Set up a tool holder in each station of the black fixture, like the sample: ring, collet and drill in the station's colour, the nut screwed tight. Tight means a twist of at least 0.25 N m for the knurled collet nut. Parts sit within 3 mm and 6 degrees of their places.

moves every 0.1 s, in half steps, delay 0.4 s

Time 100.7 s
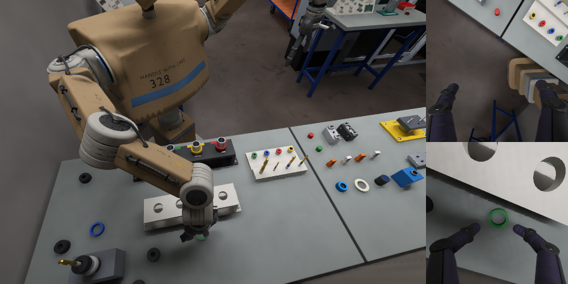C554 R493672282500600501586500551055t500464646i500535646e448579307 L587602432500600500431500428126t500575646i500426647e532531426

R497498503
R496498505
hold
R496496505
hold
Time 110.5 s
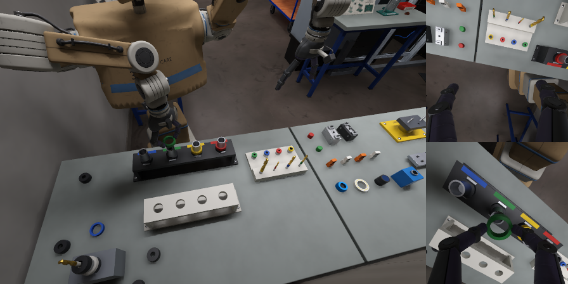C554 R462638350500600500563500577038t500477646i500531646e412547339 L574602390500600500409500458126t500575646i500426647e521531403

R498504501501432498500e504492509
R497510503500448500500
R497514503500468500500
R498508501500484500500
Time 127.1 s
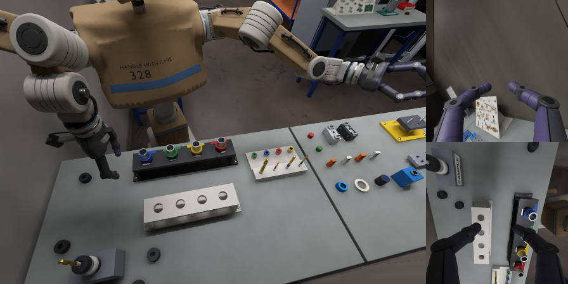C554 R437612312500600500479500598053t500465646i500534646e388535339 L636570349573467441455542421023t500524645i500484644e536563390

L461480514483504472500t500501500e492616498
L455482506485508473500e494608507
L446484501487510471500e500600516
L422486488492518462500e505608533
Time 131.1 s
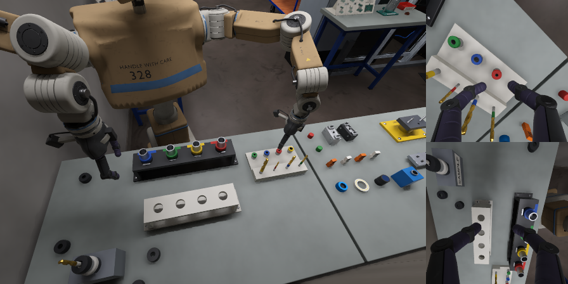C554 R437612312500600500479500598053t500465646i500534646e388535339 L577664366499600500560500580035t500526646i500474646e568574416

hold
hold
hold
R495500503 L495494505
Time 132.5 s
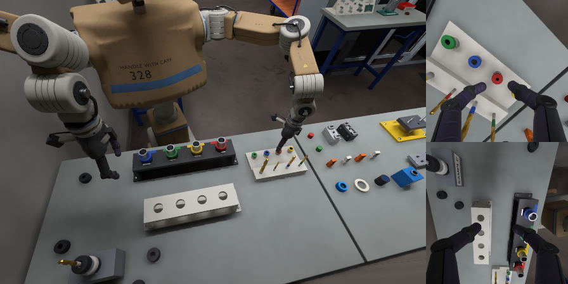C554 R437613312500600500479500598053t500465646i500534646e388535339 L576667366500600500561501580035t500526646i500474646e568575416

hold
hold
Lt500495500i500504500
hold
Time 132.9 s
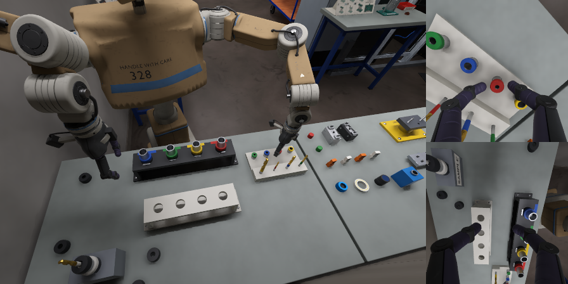C554 R437613312500600500479500598053t500465646i500534646e388535339 L577675366500600500561500580035t500526646i500474646e567580414

Lt500495500i500504500
Lt500495500i500504500
Lt500495500i500504500
Lt500495500i500504500
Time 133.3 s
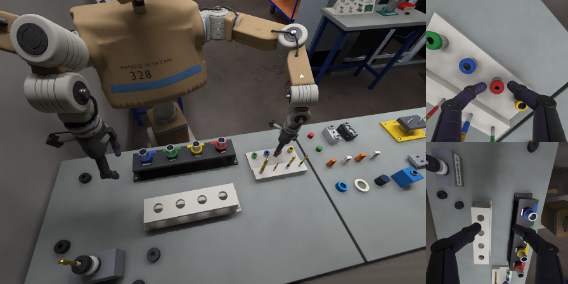C554 R437613312500600500479500598053t500465646i500534646e388535339 L577675366500600500561500580029t500523646i500477646e567581414

Lt500499500i500504500
Lt500496498i500505498
Lt500490496i500513495
Lt500484493i500521491
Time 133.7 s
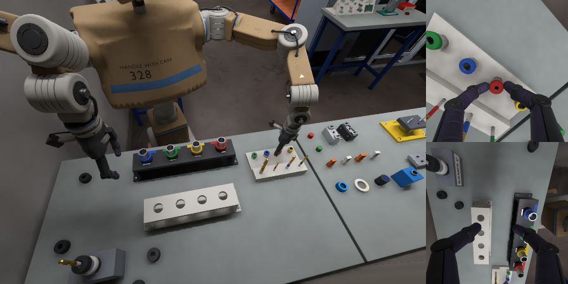C554 R437613312500600500479500598053t500465646i500534646e388535339 L577675366500600500561500580022t500518646i500480647e567581414

Li500521491
Lt500485494i500521491
hold
Lt500491497i500515495
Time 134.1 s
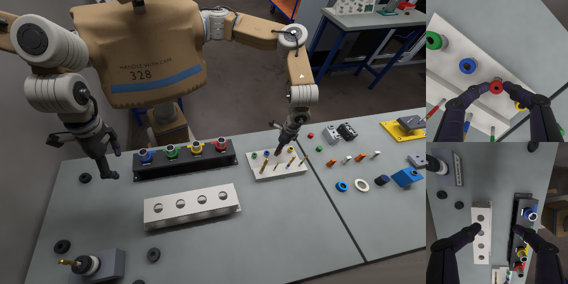C554 R437613312500600500479500598053t500465646i500534646e388535339 L577675366500600500561500580018t500516646i500482646e567581414

Lt500495498i500509497
L498494501
L498484501
L496470501500502500500
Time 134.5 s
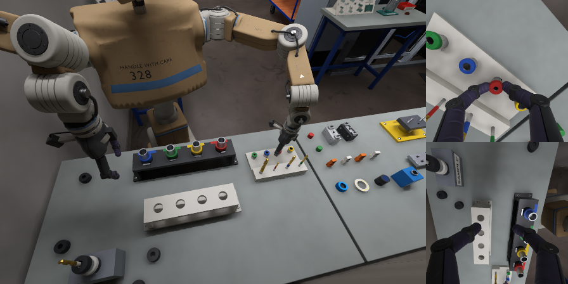C554 R437613312500600500479500598053t500465646i500534646e388535339 L577675366500600500561500580017t500515645i500482646e567581414

L487452501500516500500
L475438501500534500500
L455434498500548500500t500492497i500511496
L439434495502556501500t500490496i500514495
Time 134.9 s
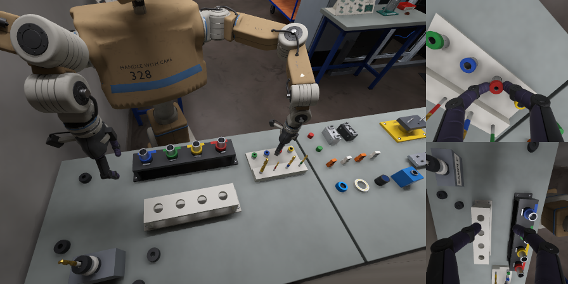C554 R437613312500600500479500598053t500465646i500534646e388535339 L577673366500600500561500579018t500517646i500482646e568579415

L427440494502564501500t500489496i500516494e482456484
L419444494500570500500t500487495i500518493e480456484
L412450494500574500500t500486495i500520492e476460481
L410454493502574501500t500486494i500521491
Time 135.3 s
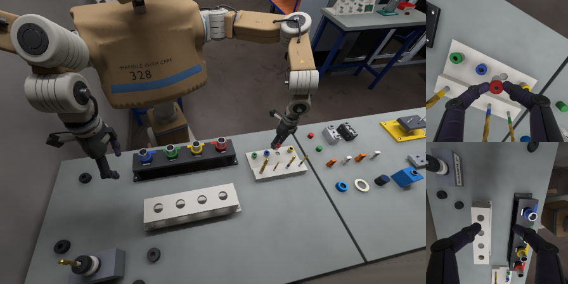C554 R437613312500600500479500598053t500465646i500534646e388535339 L570662366500600499580500560018t500517646i500482646e568573416

L407456492502578501500
L407458492500576500500
L403458491499578502500
L403460491501576502500
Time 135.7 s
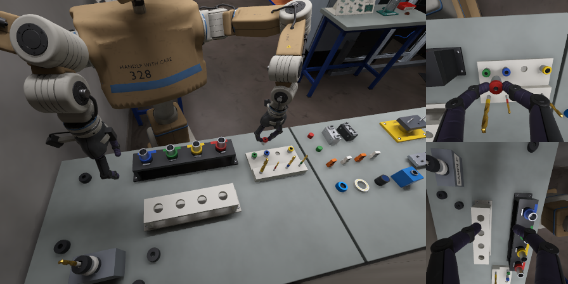C554 R437613312500600500479500598053t500465646i500534646e388535339 L551649364501600499600499504017t500515645i500482646e563561413

L403462491501574502500e448466464
L407466492500566500500e447468468
L416472495500556500500e450476471
L431482495499542502500e457486475
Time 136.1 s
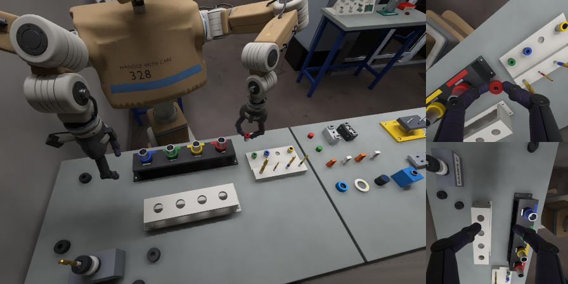C554 R437613312500600500479500598053t500465646i500534646e388535339 L530641362500600499586499449017t500515645i500482646e555554407

L459500499499524502500
L483512501499510502500
L497510503
L499502502
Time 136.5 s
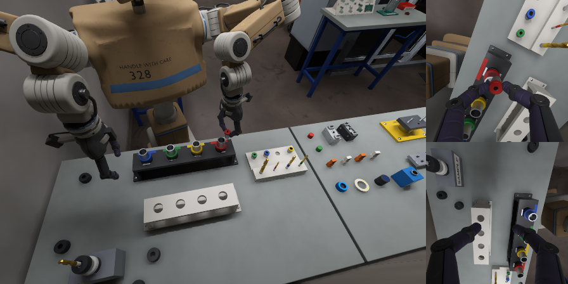C554 R436613312500600500479500598053t500465646i500534646e388535339 L513636360500600499558499419017t500515645i500482646e544549401

L499498502500500500500
hold
hold
hold
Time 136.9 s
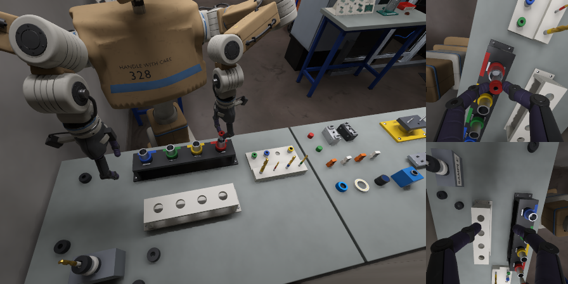C554 R437613312500600500479500598053t500465646i500534646e388535339 L511638360499600499554500416017t500515645i500482646e543550400

hold
L501498504
L503498505
hold
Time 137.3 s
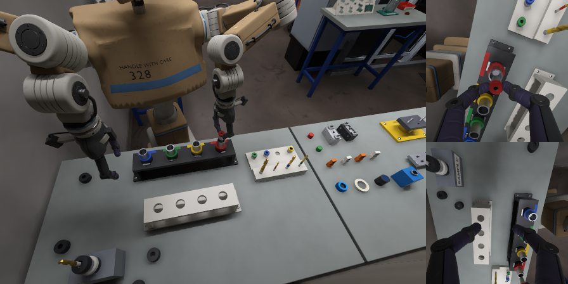C554 R437613312500600500479500598053t500465646i500534646e388535339 L511638360499600499554500416017t500515645i500482646e543550400

hold
hold
L499506504
L499516504
L499522504
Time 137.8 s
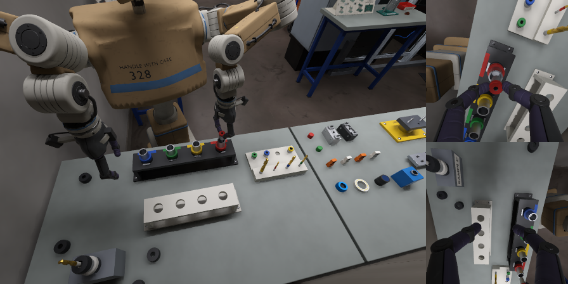C554 R437613312500600500479500598053t500465646i500534646e388535339 L511638360499600499554500416017t500515645i500482646e544550400

L499524504
L499524504
L499520502
L499510502
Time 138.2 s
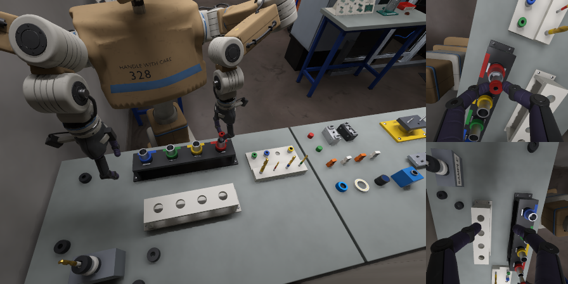C554 R437613312500600500479500598053t500465646i500534646e388535339 L511640360499600500554500416017t500515645i500482646e544551400

hold
hold
Lt500493497i500511496
Lt500499500i500500501
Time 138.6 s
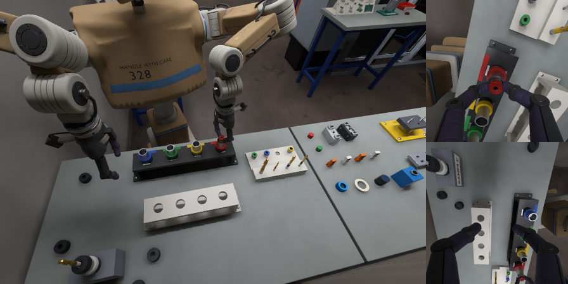C554 R437613312500600500479500598053t500465646i500534646e388535339 L511646360499600500554500416017t500515645i500482646e544555398

Lt500502500i500498500
Lt500504500i500496500
Lt500507499i500493500
Lt500507500i500493501
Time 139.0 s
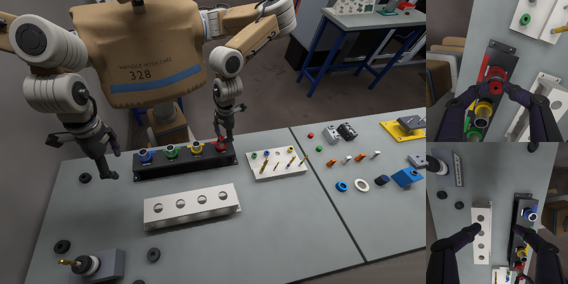C554 R437613312500600500479500598053t500465646i500534646e388535339 L511646360499600500554500416018t500516646i500482646e545555398

Lt500505500i500497500
Li500499500
hold
hold
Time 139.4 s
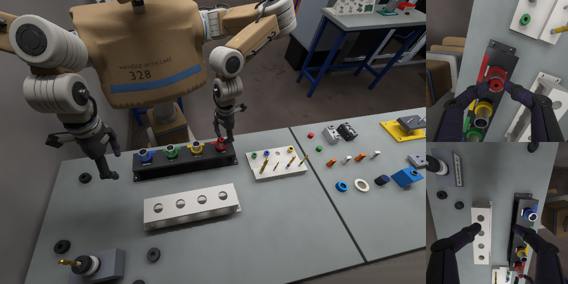C554 R437613312500600500479500598053t500465646i500534646e388535339 L511646360499600500554500416028t500522645i500477646e545555398

L505484504t500501500i500499500
L519472505
L550476508
L580488512
L598500513
